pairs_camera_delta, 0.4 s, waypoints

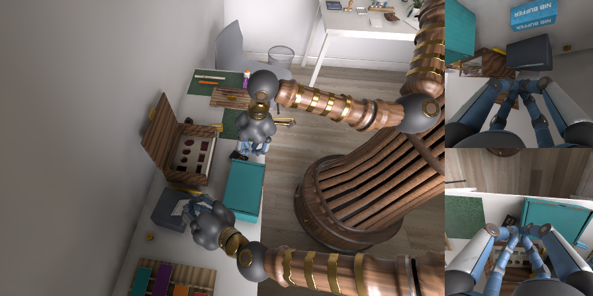R 103 -1 826, 0 56 83, -76 53 -37, 15, tips 0 -16 178, 16 0 178, 0 19 178, -16 0 178. L -94 189 727, -59 -22 78, -25 97 8, 3, tips 0 11 177, 9 -1 176, -1 -12 178, -11 0 177. Base. Camera 831, -2 -57 -82

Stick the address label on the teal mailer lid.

R: position x=-11 y=-6 z=+4 rotation rx=-0.2 ry=+6.8 rz=+9.8 grip=-15 thumb thumb_x=+0 thumb_y=+9 thumb_z=-5 index index_x=-14 index_y=+0 index_z=-8 middle middle_x=+0 middle_y=-16 middle_z=-7 ring ring_x=+14 ring_y=+0 ring_z=-8 | L: position x=+73 y=-6 z=-16 rotation rx=+1.1 ry=-1.8 rz=-0.4 grip=-3 thumb thumb_x=+0 thumb_y=-6 thumb_z=-3 index index_x=-9 index_y=+1 index_z=-6 middle middle_x=+1 middle_y=+12 middle_z=-8 ring ring_x=+10 ring_y=+0 ring_z=-6 | base forward=+0 left=+0 turn_left=+0.0
